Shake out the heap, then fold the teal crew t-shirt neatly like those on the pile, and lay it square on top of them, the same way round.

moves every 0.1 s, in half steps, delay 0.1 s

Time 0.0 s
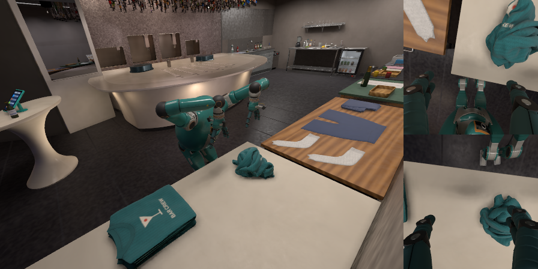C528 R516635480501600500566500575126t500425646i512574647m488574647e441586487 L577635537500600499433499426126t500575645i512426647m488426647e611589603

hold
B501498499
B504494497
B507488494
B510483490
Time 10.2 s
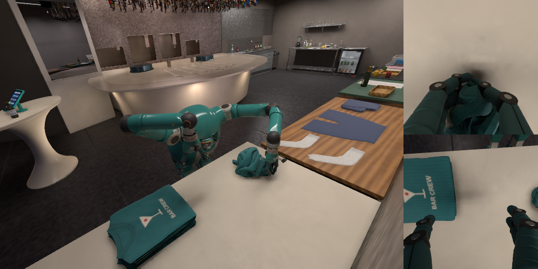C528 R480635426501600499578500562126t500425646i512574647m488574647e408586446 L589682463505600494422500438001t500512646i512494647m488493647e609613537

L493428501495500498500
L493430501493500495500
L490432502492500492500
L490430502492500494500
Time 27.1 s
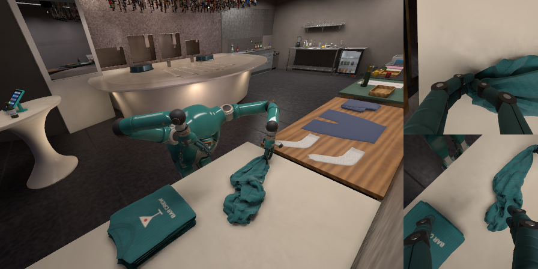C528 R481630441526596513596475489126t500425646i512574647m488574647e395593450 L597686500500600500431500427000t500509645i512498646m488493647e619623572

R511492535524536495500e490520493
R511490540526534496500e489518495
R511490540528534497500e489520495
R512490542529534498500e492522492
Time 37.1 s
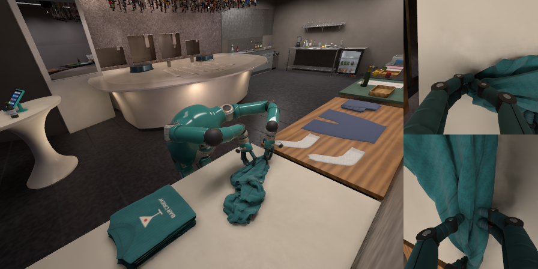C528 R566684484525591468443541571019t500481646i512518647m488518647e505611447 L597686500500600500431500427000t500509645i512498646m488494647e619623572

R503502499t500505500i500495500m500495500
Rt500505500i500495500m500495500
R501500498t500505500i500495500m500495500
R502500496t500505500i500495500m500495500
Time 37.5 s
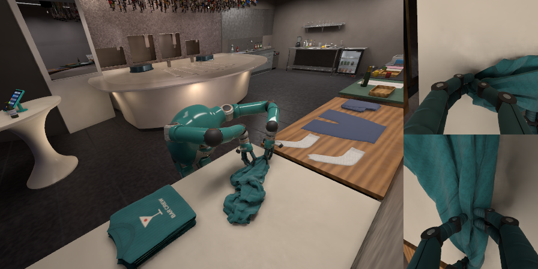C528 R566684483525591468443541571008t500487646i512512647m488512647e505611447 L597686500500600500431500427000t500509645i512498646m488494647e619623572

Rt500505500i500495500m500495500
Rt500505500i500495500m500495500
R501502498t500505500i500495500m500495500
R503502497t500506500i500494500m500494500
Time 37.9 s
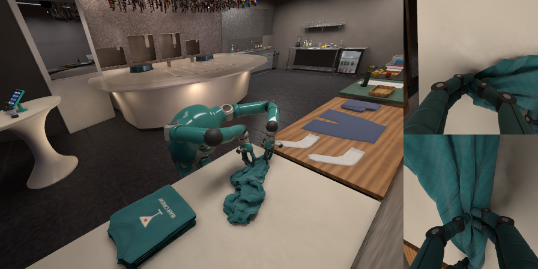C528 R566684483525591468443541571000t500493646i512507647m488507647e505611447 L597686500500600500431500427000t500509645i512498646m488494647e619623572

Rt500506499i500493499m500494499
R500500500t500508496i500493497m500494497
Rt500519490i500485493m500485493
Rt500528483i500477488m500478488
Rt500530481i500476486m500476487
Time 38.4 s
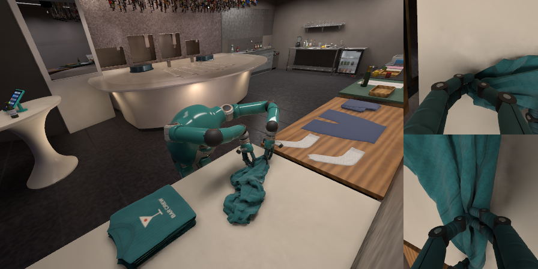C528 R567684483525591468443541571000t500495646i512504647m488504647e505611447 L597686500500600500431500427000t500509645i512498646m488494647e619623572

hold
Ri500477487
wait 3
R500488504503504499500
R498476510506508496500
R496466514509514495500
R496462520511516494500
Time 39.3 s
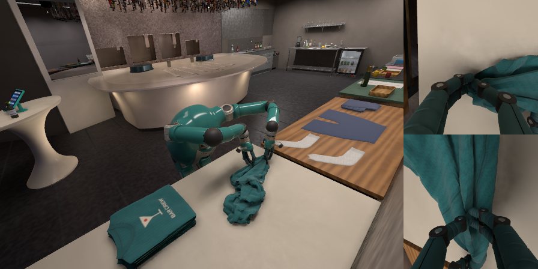C528 R566681484526592469447540575000t500495646i512504647m488504647e504609447 L597686500500600500431500427000t500509645i512498646m488494647e619623572

R496470524513520495500
R496480524514524498500e502492505
R496486524514526498500e505492509
R494490524514526498500
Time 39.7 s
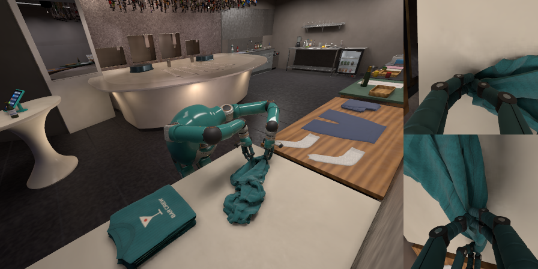C528 R565675489524594474462533586000t500495646i512504647m488504647e504607448 L597686500500600500431500427000t500509645i512498646m488494647e619623572

R493492525514526498500
R493492525514526498500
R494494524514526498500
R494494524514526498500
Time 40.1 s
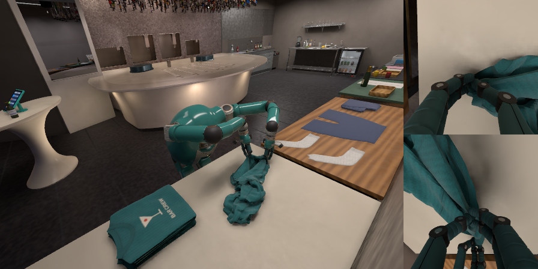C528 R564673495522596480480524595000t500495646i512504647m488503647e505608448 L597686500500600500431500427000t500509645i512498646m488494647e619623572

R493496525514526498500
R493498525512526497500
R496498520510520498500
R496500514507514499500
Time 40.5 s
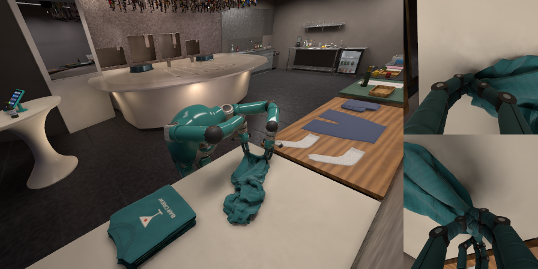C528 R562672500520597485500515599000t500495646i512504647m488503647e506608449 L597686500500600500431500427000t500509645i512498646m488494647e619623572

R499500506
R499500502503502499500
hold
hold
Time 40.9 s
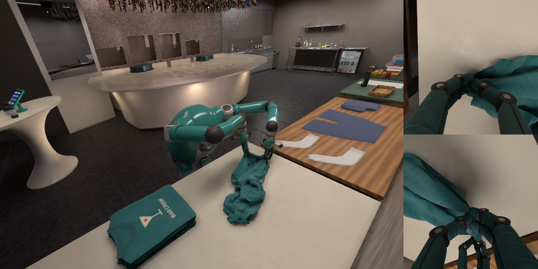C528 R562672502520597488504512599000t500496646i512504647m488503647e506609449 L597686500500600500431500427000t500509645i512498646m488494647e619623572

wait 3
Li500517490
Lt500481489i500511493m500516491
Lt500499497i500494499m500499497
Lt500515500i500479501m500484499
Lt500519501i500477501m500481499
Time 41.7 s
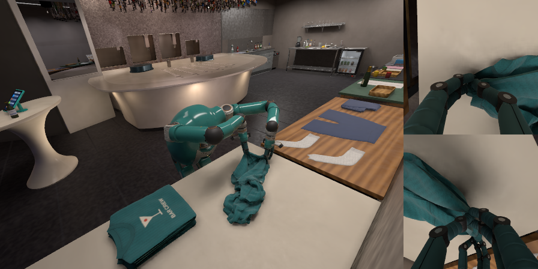C528 R562672502521597488504512599000t500496646i512504647m488503647e506609449 L597686500500600500431500427000t500509644i512495645m488491647e619623572

Lt500520501i500479501m500481500
Lt500509501i500490501m500491501
Lt500502500i500497500
Lt500501500
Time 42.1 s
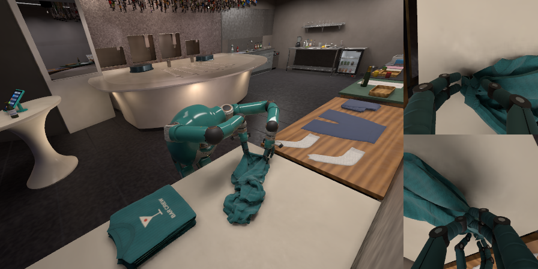C528 R562672502521597488504512599000t500496646i512504647m488503647e506609449 L597686500500600500431500427039t500529645i512473647m488473647e619623572

L500486500500504500500t500495499i500504499m500504499
L502468501501508503500t500499500i500501500m500501499
L503448497502512505500
L506434496503518508500i500499501
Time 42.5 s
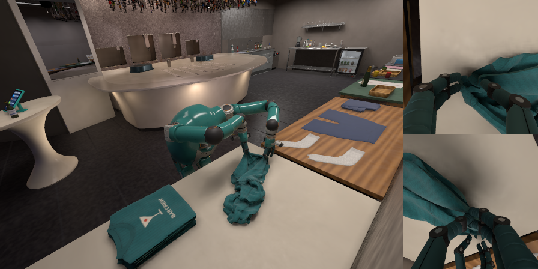C528 R562672502521597488504512599000t500496646i512504647m488503647e506609449 L597681500499600500428499430035t500526645i512475646m488475646e618621572

L506442492502524510500
L506460487500528511500
L502478481500530511500
L498482475500532511500
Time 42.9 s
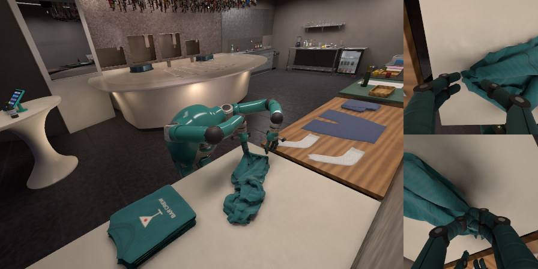C528 R562672502521597488504512599000t500496646i512504647m488503647e506609449 L598670498492600502417494445036t500527645i512474647m488474646e618619569

L495484467501532512500
L492488464501530512500
L491492461500530511500
L488492458499530513500
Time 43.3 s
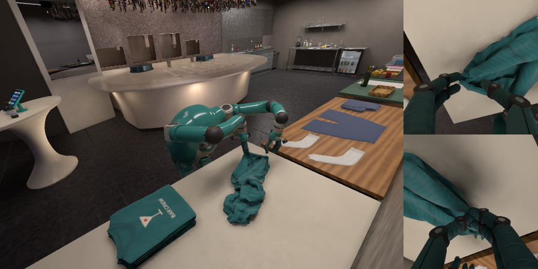C528 R562672502520597488504512599000t500496646i512504647m488503647e506609449 L597667491484599505407487466036t500527645i512474647m488474646e618621560

L487494459499530513500
L486496461500530511500
L485498465498530510500
L486502468496530514500
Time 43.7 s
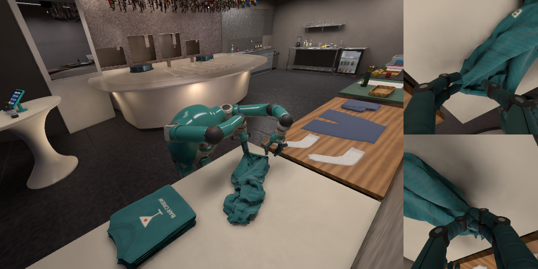C528 R562672502520597487504512599000t500496646i512504647m488503647e506609449 L594666482477597509403479488036t500527645i512474647m488474646e615623549

L487506470495528515500
L487510470495528515500
L485514469495528515500
L484518471495528515500
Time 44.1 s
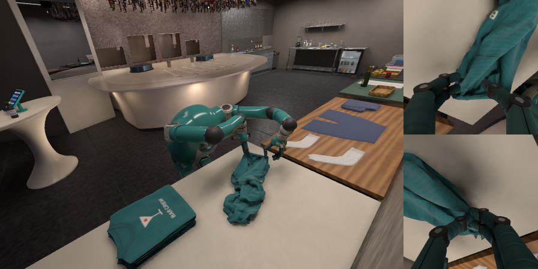C528 R562672502520597487504512599000t500496646i512504647m488503647e506609449 L591667476469594512406468510036t500527645i512474647m488474646e613627541

L484522471494528515500
L482524470494528515500
L484520476495522511500
L490516483497516507500
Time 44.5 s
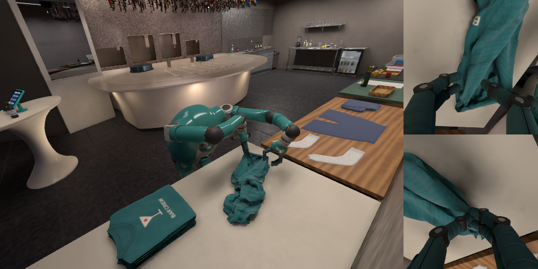C528 R562672502520597487504512599000t500496646i512504647m488503647e506609449 L587672470461591516415458531036t500527645i512474647m488474646e609631534

L495510491498510504500
hold
hold
L497508503
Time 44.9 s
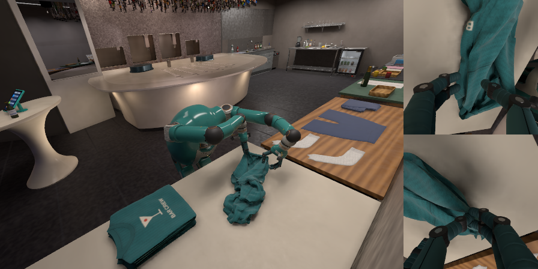C528 R562672502521597488504512599000t500496646i512504647m488503647e506609449 L586674468460590518418457536036t500527645i512474647m488474646e608632532

L492518503
L488528503
L483532504
L481536505
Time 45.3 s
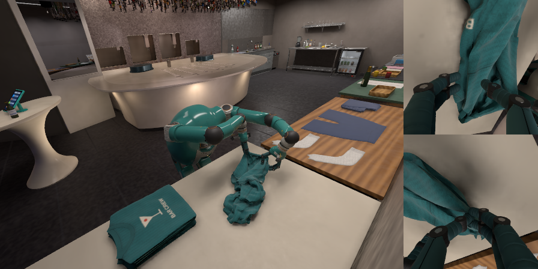C528 R562672502521597488504512599000t500496646i512504647m488503647e506609449 L584678469460590517417457536036t500527645i512474647m488474646e609635533

L482536505e503512508
L486528502
L490518502
L495510502
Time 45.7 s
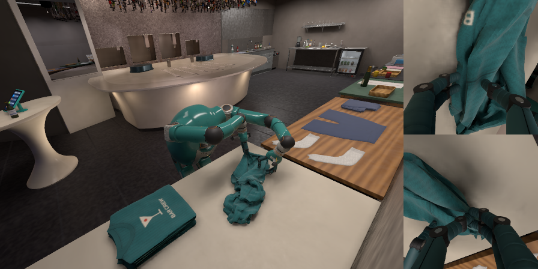C528 R562672502520597488504512599000t500496646i512504647m488503647e506609449 L580685469460590517418457536036t500527645i512474647m488474646e609637534

hold
hold
Lt500496500i500505499m500503500
Lm500504500
L500500500t500496500i500505500
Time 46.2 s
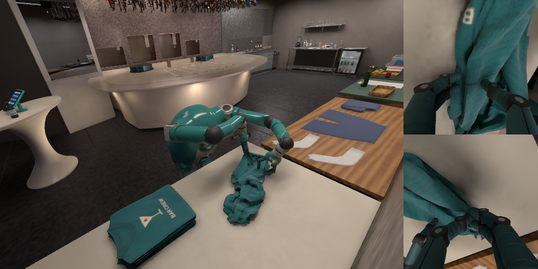C528 R562672502521597488504512599000t500496646i512504647m488503647e506609449 L580685470460590517418457536031t500524645i512477646m488476646e609637534

Lt500496500i500504500m500504500
Lt500496500i500504500m500504500
Lt500496500i500505500
Lt500496500i500504500m500504500
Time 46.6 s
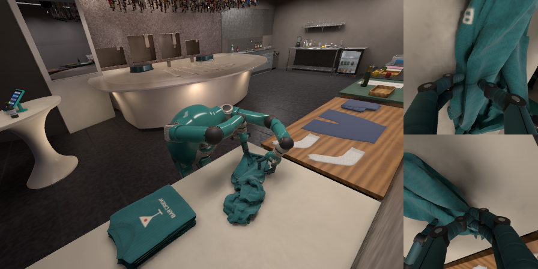C528 R562672502521597488504512599000t500496646i512504647m488503647e506609449 L580685470460590517418457536022t500520645i512482646m488480646e609637534

Lt500496500i500504500
Lt500496500i500505500m500504500
Lt500496500m500504500
Lt500496500i500505500
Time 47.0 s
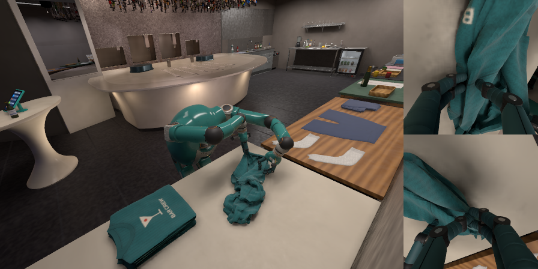C528 R562672502521597488504512599000t500496646i512504647m488503647e506609449 L580685470460590517418457536013t500515645i512487647m488484646e609637534

Lt500496500i500505500m500504500
Lt500496500i500505500m500504500
Lt500495500i500505500
Lt500495500i500505500m500504500
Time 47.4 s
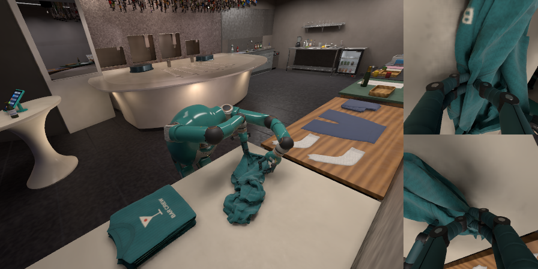C528 R562672502521597488504512599000t500496646i512504647m488503647e506609449 L580685470460590517418457536004t500511646i512492647m488488646e609637534

Lt500495500i500506500m500504500
Lt500494500i500506500m500504501
Lt500494499i500507499m500505500
Lt500498499m500506500
Li500504498m500508499
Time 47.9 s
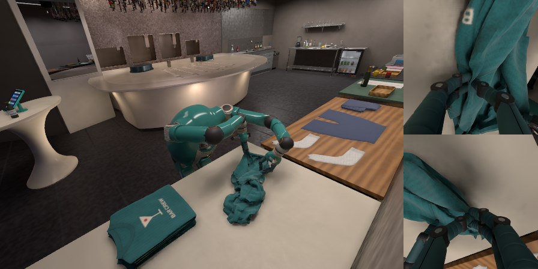C528 R562672502521597488504512599000t500496646i512504647m488503647e506609449 L580685470460590517418457536000t500509647i512494649m488491648e609637534

Lm500508499
Lt500491496i500507497m500506497
Lt500481491i500515493m500513493
Lt500472484i500522488m500519488
Lt500470481i500524486m500522487
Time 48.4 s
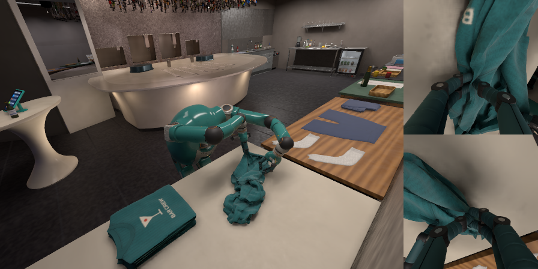C528 R562672502521597488504512599000t500496646i512504647m488503647e506609449 L580685470460590517418457536000t500509646i512496647m488495647e609637534

hold
L497502501t500471482
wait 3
L500502500
L497502501
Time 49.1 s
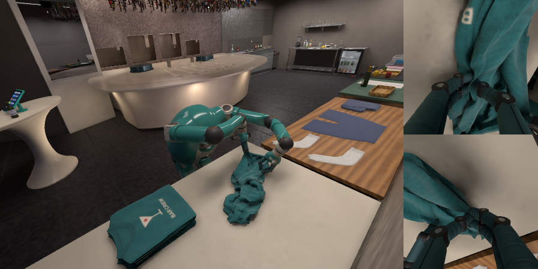C528 R562672502521597488504512599000t500496646i512504647m488503647e506609449 L579686470460590517417457536000t500508646i512496647m488495647e609638534

hold
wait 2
L500502500
hold
hold
